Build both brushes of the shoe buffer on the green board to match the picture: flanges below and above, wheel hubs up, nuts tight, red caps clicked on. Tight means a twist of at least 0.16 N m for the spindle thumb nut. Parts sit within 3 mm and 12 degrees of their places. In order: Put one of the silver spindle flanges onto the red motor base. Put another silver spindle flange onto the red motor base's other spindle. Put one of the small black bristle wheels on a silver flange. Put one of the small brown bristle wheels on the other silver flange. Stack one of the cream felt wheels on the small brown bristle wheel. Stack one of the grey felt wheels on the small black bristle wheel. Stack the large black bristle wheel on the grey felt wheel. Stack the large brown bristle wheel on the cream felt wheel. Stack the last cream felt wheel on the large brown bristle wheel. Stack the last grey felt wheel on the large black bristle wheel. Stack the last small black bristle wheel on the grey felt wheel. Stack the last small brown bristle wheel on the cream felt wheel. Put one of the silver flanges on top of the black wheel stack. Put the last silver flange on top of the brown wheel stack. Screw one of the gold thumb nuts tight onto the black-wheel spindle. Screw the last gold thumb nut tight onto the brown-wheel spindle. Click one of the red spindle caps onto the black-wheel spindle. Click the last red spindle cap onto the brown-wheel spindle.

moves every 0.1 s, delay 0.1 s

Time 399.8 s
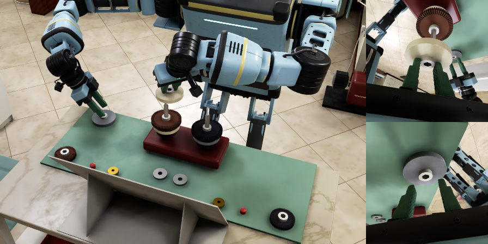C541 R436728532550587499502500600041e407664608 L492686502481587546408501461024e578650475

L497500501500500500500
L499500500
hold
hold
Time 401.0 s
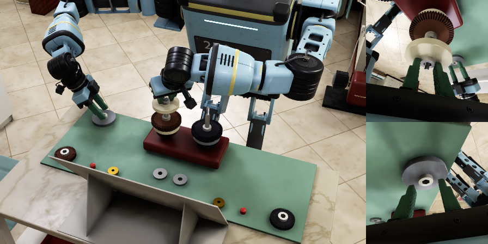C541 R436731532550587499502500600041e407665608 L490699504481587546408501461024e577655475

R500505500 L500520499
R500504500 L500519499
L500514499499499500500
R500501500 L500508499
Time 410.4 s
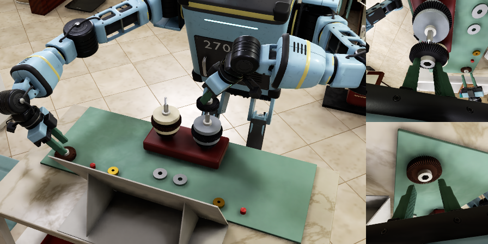C541 R412728488549587507486500599040e423670551 L520688491463587533433500426024e617649470

R500506499 L500516500
R500507500 L500520499
R500506500 L500522499
R500505500 L500521500
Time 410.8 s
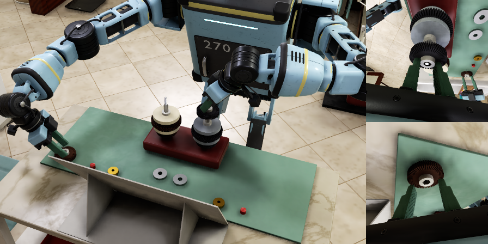C541 R412731488550587507486501599040e423671550 L520696491463587533433500426024e617652470

R500504500 L500518499
R500503500 L500512499
R500502500 L500508499e501500500
hold
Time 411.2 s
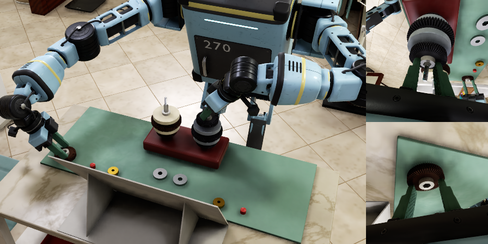C541 R412732488550587507486501599040e424672549 L520702492463587533433500426024e618657470

hold
hold
R500500500500500500460 L500501499500499500516
hold
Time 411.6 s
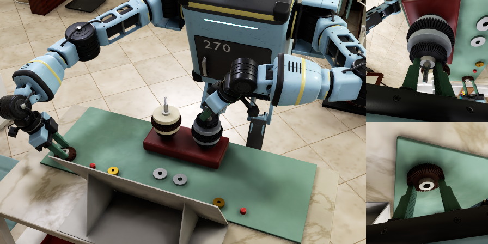C541 R412733488550587507486501599039e424672549 L520703492463587533433500426024e618656470

hold
hold
hold
hold
R500491500 L504492497
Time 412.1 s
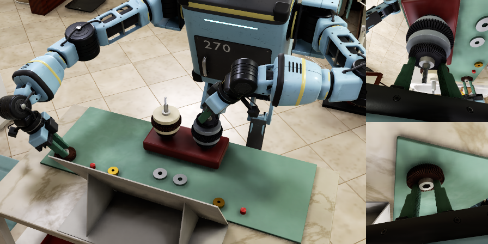C541 R412733488550587507486501599024e424672550 L520703491462587533434500425040e618656470

R503482500501501500500 L507485493
R512474501 L512487487
R523471504500501500500 L515495482500500500514
R530467506499502500500 L513506473
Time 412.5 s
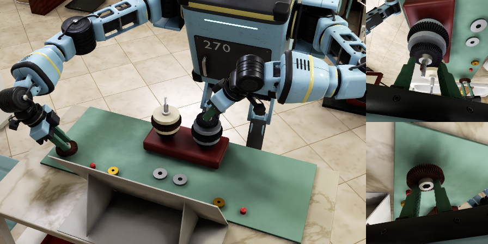C541 R416724488549587507487500599024e421669553 L524699487462587533434500425040e621655470

R534465506500503499500 L508516465
R536465506500503499500e489483519 L496525464
R537466505500502499500 L481530469e477513496
R537467507500502499500 L469533477e466513496
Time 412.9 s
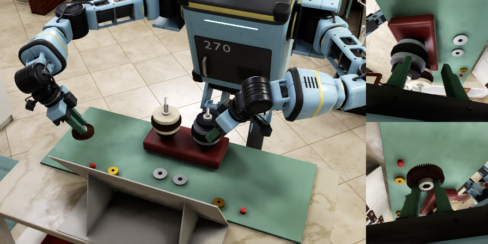C541 R431709491549587505490500600024e414662564 L525707473463586534434500425054e623659470

R538466506500502499500 L463534483
R539468507500502499500 L461538488
R540469507500502499500 L462539491
R541472507500503499500 L468536494
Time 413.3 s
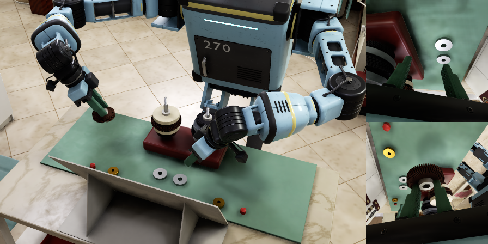C541 R448695495550587503493500600024e412656569 L510722466463587534433501426054e606666469

R543474507 L477530495
R545477508500502500500 L486520497
R546481508500502500500e504489493 L493511498
R548488508500502499500e505490491 L497504499
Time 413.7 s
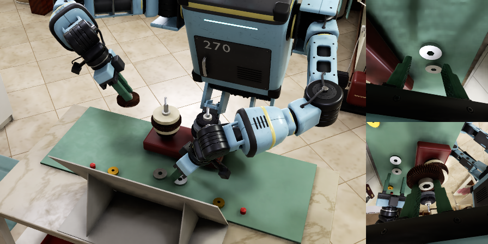C541 R467684498550587502497500600024e413652568 L501734464463587534433500426054e593674472

R548493508500502499500e506491489
R542499508500502500500 L500501500
R534502506
R522503504500501499500
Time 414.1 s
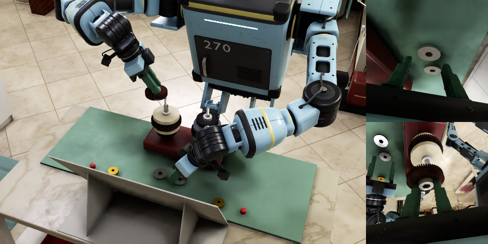C541 R487682502549587500500500600024e415648564 L501735464463587533433500425054e593674472

R511502502
R504501501
hold
hold
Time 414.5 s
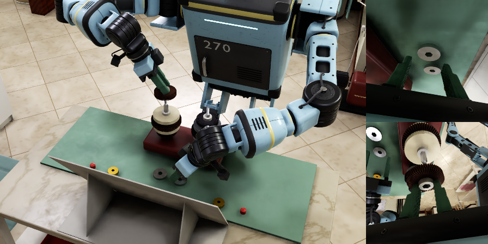C541 R491683503550586500501500600024e416648562 L501735464463587533433500425054e593674472

R500504501 L500502500500499500500
R500508502500501500500 L500504500
R500513501 L500506500
R500516500 L500506500
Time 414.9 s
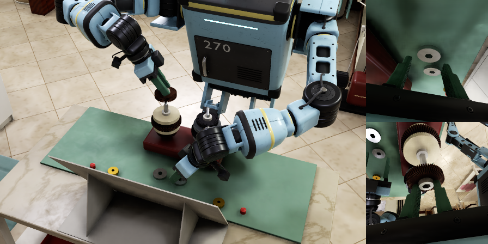C541 R492685503550586500501500600024e416649562 L501736464463587533434500425054e593675472

R500520500 L500507500
R500523500 L499506499
R500521501 L499505500
R500517501e499504501 L500505500
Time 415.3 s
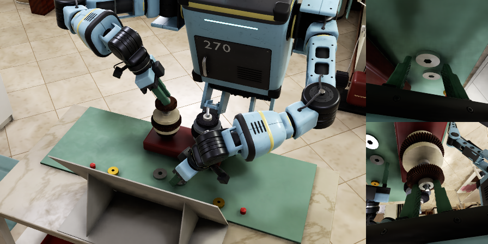C541 R492695503550586500501499600024e415653562 L501738464463587533434500425054e592676472

R500512500499500500500
R500508500 L501502500
R500504500
L500501500
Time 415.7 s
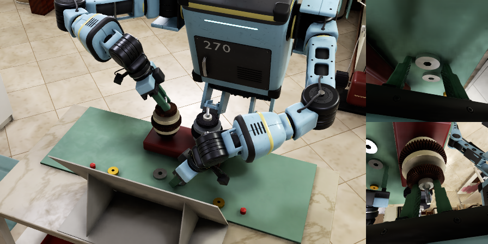C541 R491699503550586499501500600024e415654563 L501740464463587533434500425054e592677472

hold
R500500500500500500516 L500500500500500500460
L500500500500500500460
L500500500500500500460
L500500500500500500490
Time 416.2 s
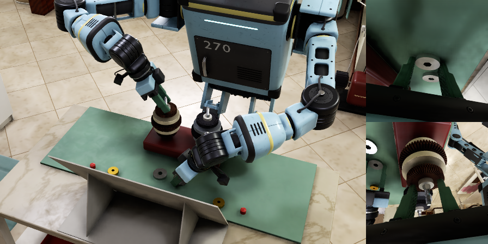C541 R491700503550586499501500600040e415655563 L501740464463587533434500425040e592677472

L500500500500500500490
L500500500500500500490
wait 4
R495491500 L500489500
R489482499 L501477501
R483478496 L503463504
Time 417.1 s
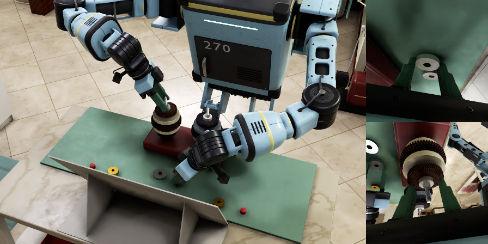C541 R490697503550586499501500600040e415654563 L501737464462587533434500425040e592676472

R480481492501500500514 L506455508e512474495
R479490484 L508451510e515471495
R481502477 L510452513e515474496
R486516471 L512454515e516477498
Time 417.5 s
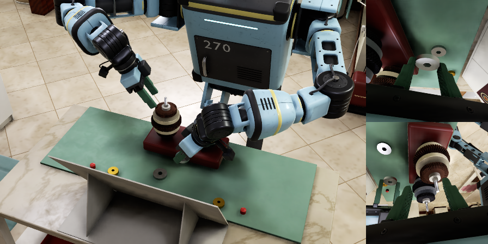C541 R481691498551586499501500600054e414652564 L503717467462587532434499425040e598666470

R492525468500500501500 L513453516e517476499
R500533469 L515457520e518477500
R506538471 L517461524501501500500e520479501
R511539474 L519467528e519483501
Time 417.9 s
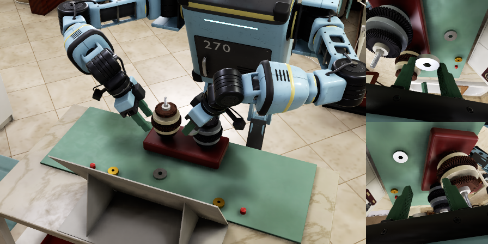C541 R479702484550586500501499600054e419656555 L509697475462587532434499424040e605655469

R513541476 L521478531e522487502
R514541477 L519490529e519493502
R513539478 L515498524
R510536483 L510504516
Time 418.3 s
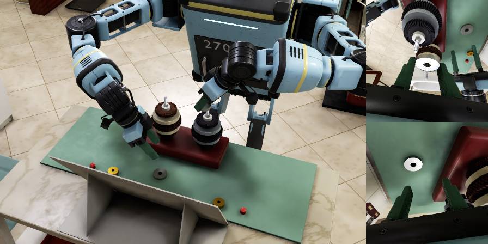C541 R484720473550587500501499600054e426664545 L518689488462587533434499425040e615649470

R507527486 L505502508
R503517491
R501510496 L500500501
hold
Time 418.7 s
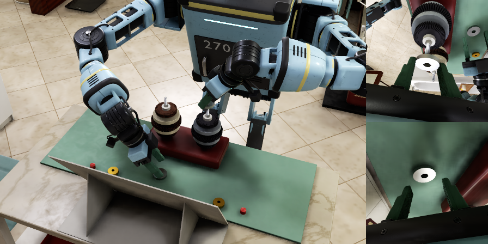C541 R487730468550587500502499600054e432671539 L520690491462586533434500425040e617650470

hold
hold
R500502500500501500500 L502504500500494500500
R500504500 L503509500500490499500
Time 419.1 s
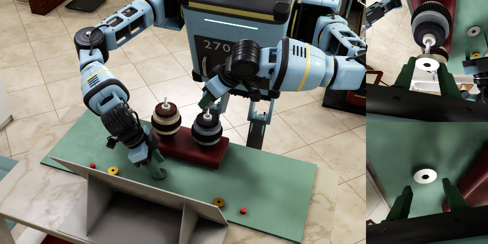C541 R487731468550587499502500600054e433671539 L520690491462586533435500424040e617650470

R500506500 L502513500500493500500
R500506500 L500516500
R500507500 L500518500500499500500
R500506500 L500517500
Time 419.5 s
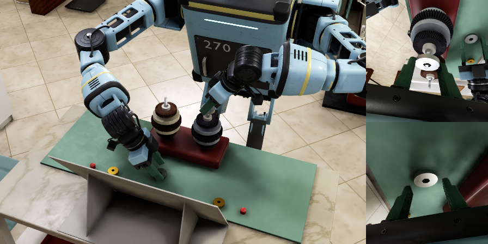C541 R487733468550587499503500600054e433672539 L521696491459586529442500419040e620651471

R500505500 L500513500
R500504500 L500508499
R500503500 L500504499
R500502500
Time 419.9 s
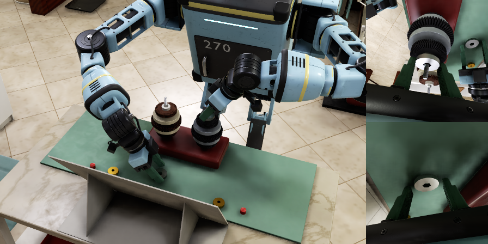C541 R487735468550587499503500600054e433674539 L521701491459587529442500419040e620654470

hold
R500501500500500500460 L500501500499500500514
R501500500500500500460
R500500500500500500460 L500501500500500500500
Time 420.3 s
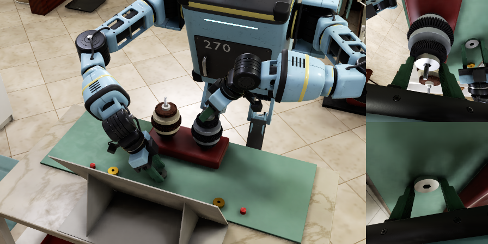C541 R487736468550587499503500600041e433674539 L521701491459587529442499419052e620655470

R500500500500500500490
R500500500500500500490
R500500500500500500490
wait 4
R500489500 L503493497499497498500
R500476501 L507487494498494497500
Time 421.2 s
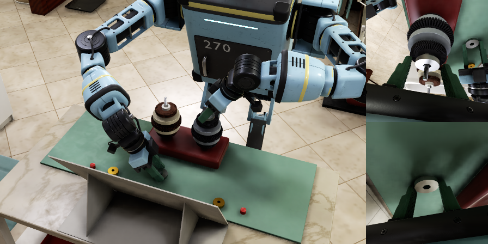C541 R487736468550587499503500600040e433674539 L521701491459587529442500419054e620655470

R500462504 L513488491498491496500
R500454508e489473507 L519494486497489495500
R501450512 L523504479497487493500e517489505
R501451516500500500500 L525513472497485492490
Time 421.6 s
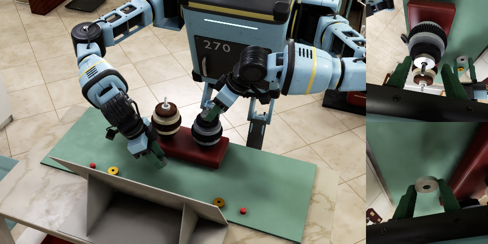C541 R487721470550587499503500600040e430666541 L526697487461590520453500412054e624650472

R501452518 L520518468497485492500
R501454521 L513522466497485492500
R502455525 L505522465498484491500
R503459529 L499523466498484491500
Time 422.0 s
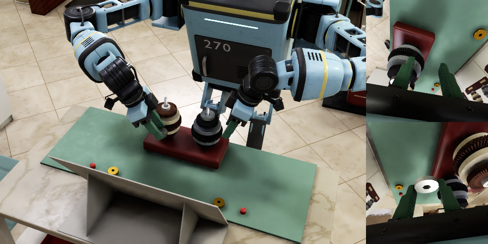C541 R488699478550587498503500600040e425655547 L535704473469595508474500403044e629649473

R505469534 L494525466499485491500
R506479538 L490525467499485492500
R506491536 L488526469499484492500
R505499530e489497520 L488527470500484491500
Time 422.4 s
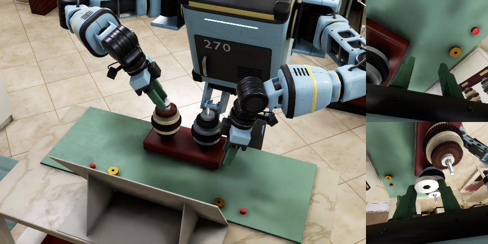C541 R490686493549587498503500600040e419649556 L533715458481598501498501400044e619651470

R503503519 L489528471501485491500e464508498
R502502510 L492529473501485492500
L495525477501487494500
L499521483501490495500
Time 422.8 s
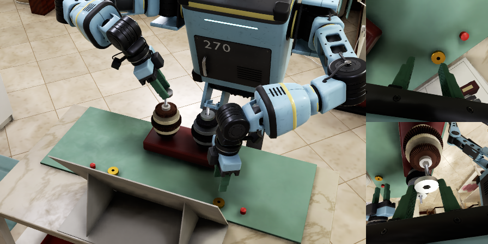C541 R491686502550587499502500600040e416648562 L529727446495600499521500402044e604656469

L501513489500494497500
L501507495500497498500
L500503498
hold
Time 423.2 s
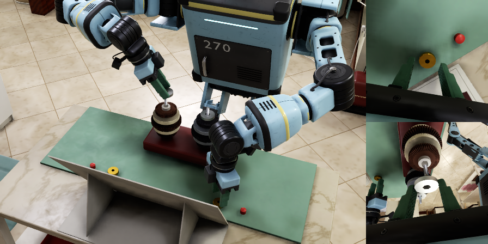C541 R491686503550587499502500600040e416648562 L529734441500600500532500405044e598659470

hold
hold
R499505501500506500500 L500501500
R498509502500510500500 L500504500500500501500
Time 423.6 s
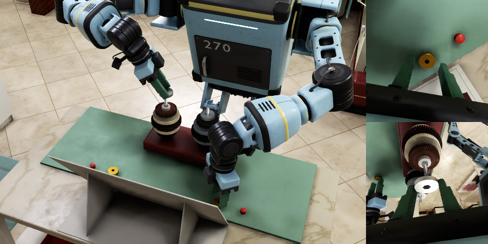C541 R491686502550587498504500600040e416648562 L529734440501600500532500405044e597660470

R499513502500507500500 L500506500
R500516501 L500507500
R500518500 L500507500
R500517500 L500507500
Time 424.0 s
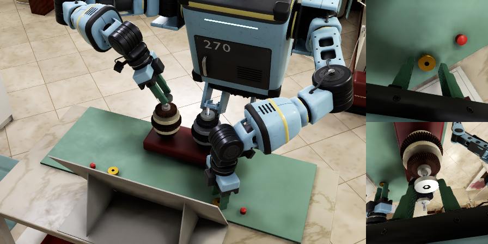C541 R491692503549587494512500599040e414651565 L529737440500600500532500405044e597661470

R500513500 L500506500
R500508500 L500505500
R500504500 L500503500
L500502500
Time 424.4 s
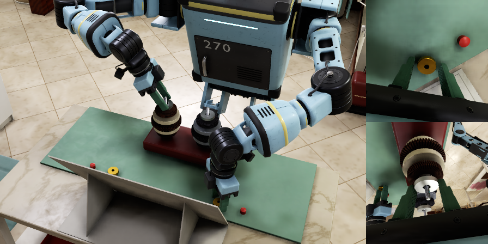C541 R491697503549587494512500599040e414653565 L529739440500600500532500405044e597662470

hold
R500500500500500500514 L500500500500500500460
L500500500500500500460
L500500500500500500463
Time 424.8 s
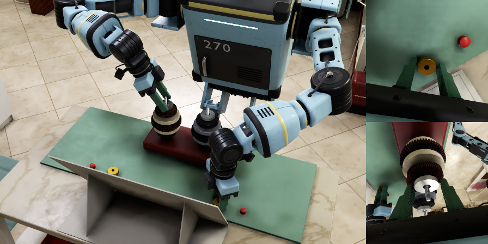C541 R491698503549587494512500599053e414653565 L529740440500600500532500405031e597663470

hold
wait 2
R496493501500497501500 L500491500500496500500
R492488501500493503500 L500481502500492500500
R487488498500490504500 L499470510500488500500
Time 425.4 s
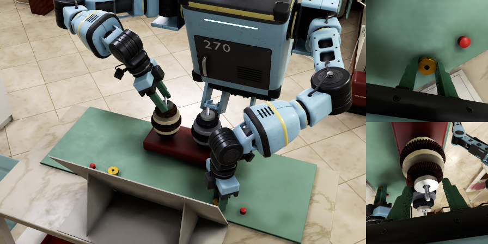C541 R490697503549587495510500599054e414653565 L529738440500600500534500406031e597662470

R482494494500487506500 L498466518501485500500
R477503488500485507500e506496488 L497463523501484500500
R475512484500484507490e507499486 L497465525501484499500
R475516482499484508500e507502486 L497466526501484499500
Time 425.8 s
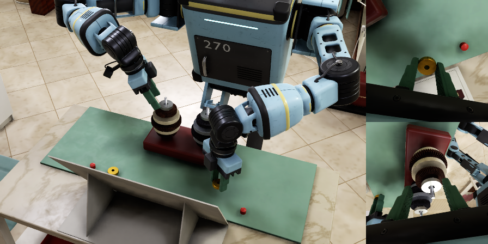C541 R483694500542591503492500600054e416651561 L528724447499600500553500415031e601654470

R475517482498484508500e508503484 L497466527500484500500e504475504
R475519482498483508500e509504484 L497468529500483500500
R476519481498483507500 L497468529501483500500
R477520481497484507500 L497469530501484500500
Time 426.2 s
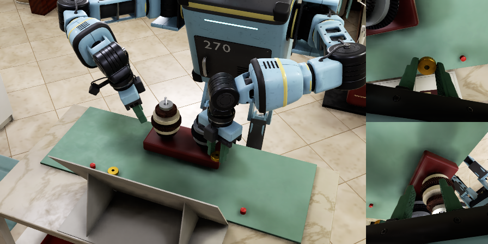C541 R472701492529595510467500594044e419652555 L526709459500600499573500432031e602643471

R478521481496484507500 L496470530501484500500
R481523481496483507500 L496472533501483499500
R483524480495483507500 L496475535501483499500
R486526480495484506500 L495479537501484500500
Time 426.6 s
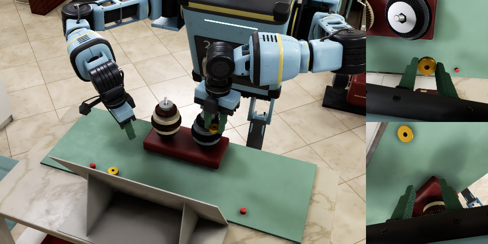C541 R462711484517598511444500583044e423655548 L525696472500600500588500452031e602635473

R487527481495484506500 L495484538501484500500
R485526481494483506500 L496491533500486500500
R484524482494484505500 L496497526500490500500
R486521485495487504500 L497500517501494500500e495492504
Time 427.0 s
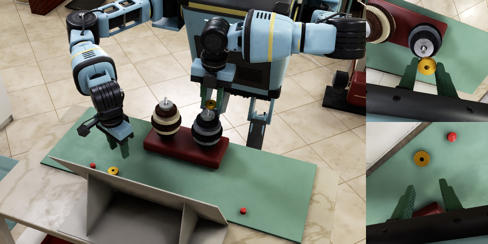C541 R456722475506600506425500566044e427660544 L523689488500600499597500474031e599627476

R490517488496489503500 L499501509501496500500e497494503
R493510493497493502500 L500500503e499498501
R497506497498497501500 Le500500500
hold
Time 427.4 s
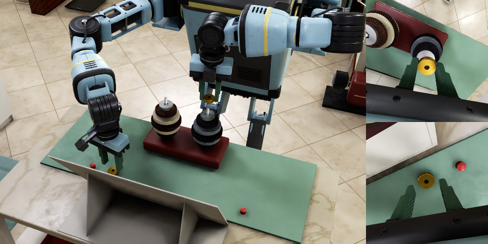C541 R451730470500600501415500553044e429663542 L522689493500600500598500481031e597625477

hold
hold
L499503496
L498506493
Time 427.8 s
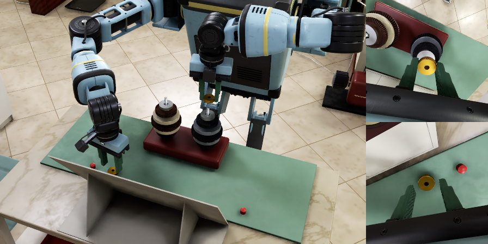C541 R450730469500600500415500552044e429663542 L522689493500600500598500481031e597625477

L498507494
L499507496499500500500
L500511499
L500514500
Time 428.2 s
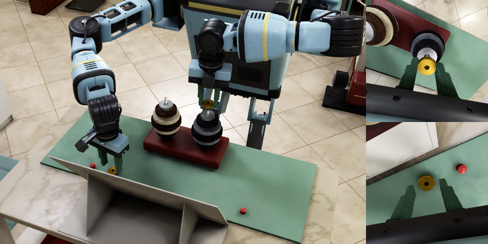C541 R450730469500600500415500552044e429663542 L521692491500600500598500481031e597627477

L500511500
L500507500
L500505500
L500505500500503500500
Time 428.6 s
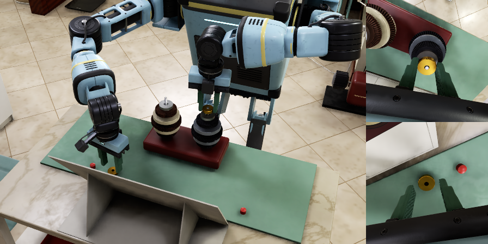C541 R450730469500600500415500552044e429663542 L521697491500600500598500481031e596629476

L500504500500522500500
L500502500500543500500
L500502500499552500500
L500502500499553500500
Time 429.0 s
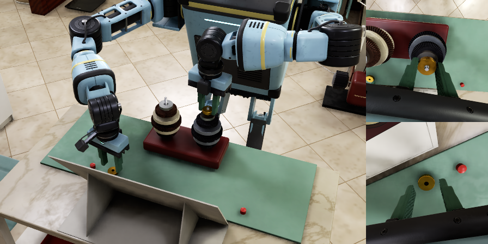C541 R450730469500600500415500552044e429663542 L521697491500600500581500442031e596632475

L500502500499553500500e501509497
L500502500500553500500
L499502500500553500500
L499502500499554500500e499507498
